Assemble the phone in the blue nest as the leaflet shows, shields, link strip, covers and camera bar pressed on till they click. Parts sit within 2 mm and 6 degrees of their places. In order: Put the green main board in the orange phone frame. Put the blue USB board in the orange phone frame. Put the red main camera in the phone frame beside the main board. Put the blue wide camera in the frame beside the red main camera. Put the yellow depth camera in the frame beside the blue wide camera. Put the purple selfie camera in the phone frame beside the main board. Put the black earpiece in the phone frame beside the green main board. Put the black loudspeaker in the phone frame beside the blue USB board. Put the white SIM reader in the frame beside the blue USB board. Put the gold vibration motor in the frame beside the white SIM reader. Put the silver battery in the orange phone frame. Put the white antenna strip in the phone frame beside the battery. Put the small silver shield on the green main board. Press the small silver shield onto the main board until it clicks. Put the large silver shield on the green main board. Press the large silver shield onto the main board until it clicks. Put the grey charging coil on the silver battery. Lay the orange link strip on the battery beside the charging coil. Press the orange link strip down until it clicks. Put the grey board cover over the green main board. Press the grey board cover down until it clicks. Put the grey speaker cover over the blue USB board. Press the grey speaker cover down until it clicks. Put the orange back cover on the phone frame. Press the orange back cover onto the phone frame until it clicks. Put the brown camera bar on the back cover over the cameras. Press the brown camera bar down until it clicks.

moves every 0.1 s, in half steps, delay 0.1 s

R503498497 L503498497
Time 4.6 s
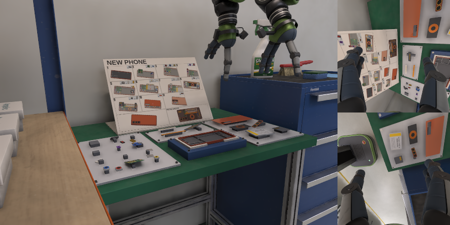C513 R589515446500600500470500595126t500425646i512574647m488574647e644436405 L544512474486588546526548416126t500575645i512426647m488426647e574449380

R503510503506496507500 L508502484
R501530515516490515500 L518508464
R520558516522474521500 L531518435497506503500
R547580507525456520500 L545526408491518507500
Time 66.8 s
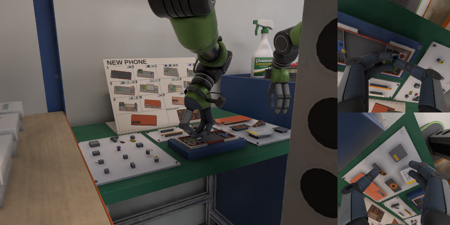C513 R594548460500600500495500400065t500458646i512540647m488540647e614464363 L520560417496600496426494433002t500510629i512489631m488494630e507473356

hold
hold
L501506498
L500510496
L500514496
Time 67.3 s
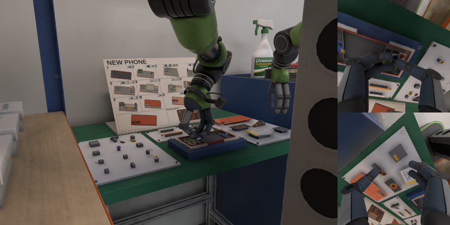C513 R594548460500600500495500400065t500458646i512540647m488540647e614464363 L520561417496600496426495433002t500510629i512489631m488494630e507473356

L499512497
L501510498
hold
hold
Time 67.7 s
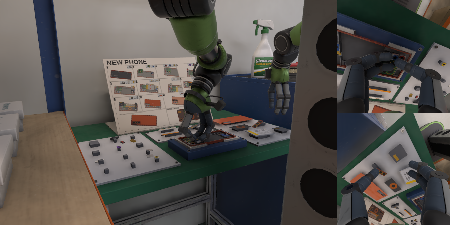C513 R594548460500600500495500400065t500458646i512540647m488540647e614464363 L520563417496600496426495433002t500510629i512489631m488494630e507473357

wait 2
Lt500499499i500502499
Lt500499500i500501500
Lt500502500i500498500m500498500
Lt500503500i500497500m500497500
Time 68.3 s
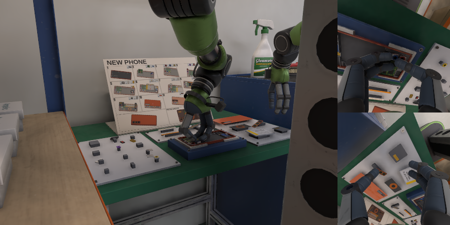C513 R594548460500600500495500400065t500458646i512540647m488540647e614464363 L520563417496600496426495433002t500510629i512489631m488494630e507473357

Lt500505500i500495500m500494500
Lt500509500i500492500m500489501
Li500494500
Lt500506500
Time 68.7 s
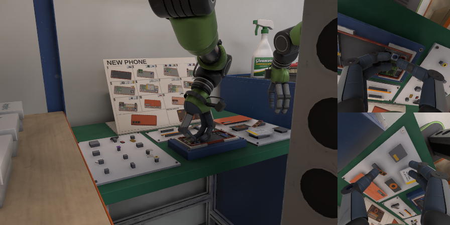C513 R594548460500600500495500400065t500458646i512540647m488540647e614464363 L520563417496600496426495433012t500515629i512485631m488488630e507473357

Lt500502500m500496500
Li500498500m500498500
L500498500
L500494500i500498500
L500488500
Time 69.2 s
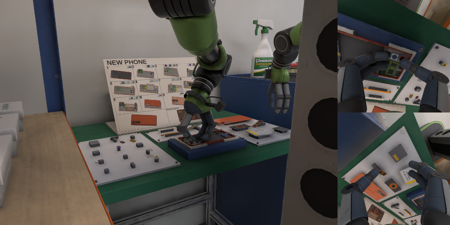C513 R594548460500600500495500400065t500458646i512540647m488540647e614464363 L520563417496600496426495433022t500520629i512481630m488481631e507473357

L499480497i500500501
L499474497i500501500
L499474497
L500478500
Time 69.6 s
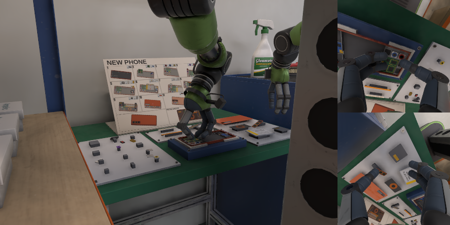C513 R594548460500600500495500400065t500458646i512540647m488540647e614464363 L520560417496600496426495433023t500520629i512480631m488481631e507473355

L500484500
hold
hold
hold
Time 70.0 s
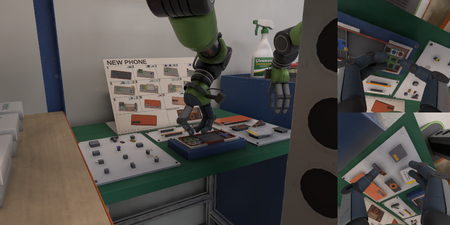C513 R594548460500600500495500400065t500458646i512540647m488540647e614464363 L520557417496600496426495433023t500520629i512481631m488481631e506473354

hold
L489496489507500498500t500499500i500501500m500501500
L474494479514500497500t500498499i500502499m500502499
L449496464509502499500t500499500i500501500m500501500
L428498452500502500500t500498499i500502499m500502499
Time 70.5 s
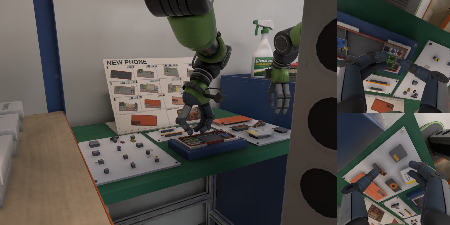C513 R595548460500600500495500400065t500458646i512540647m488540647e614464363 L518557416497600499426497433021t500520629i512481631m488481631e505473351

L413500442493504502500t500499500i500501500m500501500
L406500437491504501500t500498499m500502499
L410500438493504502500i500501500
L419500444t500500501m500501500
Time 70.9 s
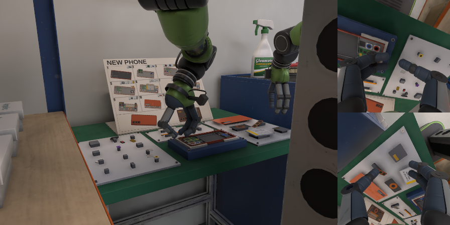C513 R594548460500600500495500400065t500458646i512540647m488540647e614464363 L505557407497600498425497434018t500518629i512483630m488483630e503473341

L436498455t500499500i500501500m500501500
L451500465499502502500i500501500
L472504479t500500501i500500501m500499501
L485510488m500499501
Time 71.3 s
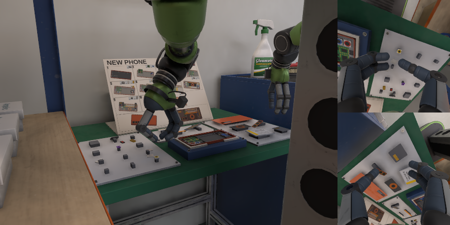C513 R594548460500600500495500400065t500458646i512540647m488540647e614464363 L493557399497600496424495435016t500517629i512484630m488484630e505471333

L495510496t500501501
L498508499
L500506500
hold
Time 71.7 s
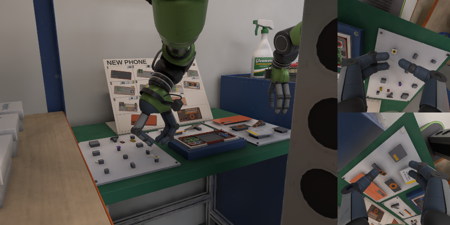C513 R594548460500600500495500400065t500458646i512540647m488540647e614464363 L492558398497600496424495435017t500518630i512483631m488483631e505471332

hold
hold
L500516500502502501500
L500532500
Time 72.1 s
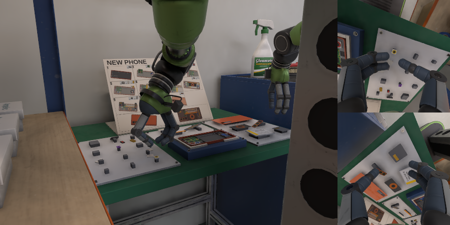C513 R594548460500600500495500400065t500458646i512540647m488540647e614464363 L492559398496600496424495436018t500518630i512483631m488483631e505471332

L498540499502502501500
L498536499
L498526499
L500518500
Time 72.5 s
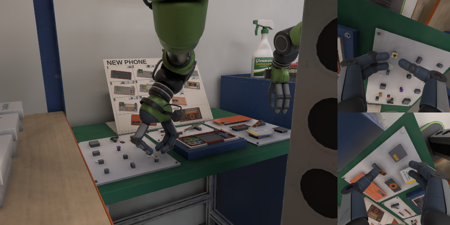C513 R594548460500600500495500400065t500458646i512540647m488540647e614464363 L491565398496600497423495436018t500518630i512483631m488483631e505472334

L500510500
hold
L501502498
hold
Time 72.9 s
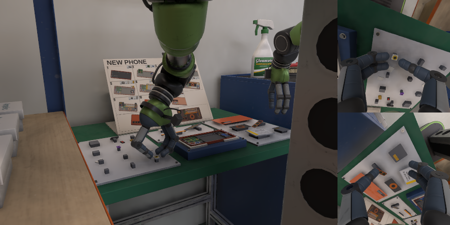C513 R594548460500600500495500400065t500458646i512540647m488540647e614464363 L491567398496600497423495436018t500518630i512483631m488483631e505472335

hold
Lt500495500i500505500m500505500
hold
Lt500495500i500505500m500505500
Lt500495500i500506500m500505500
Lt500495500i500505500m500505500
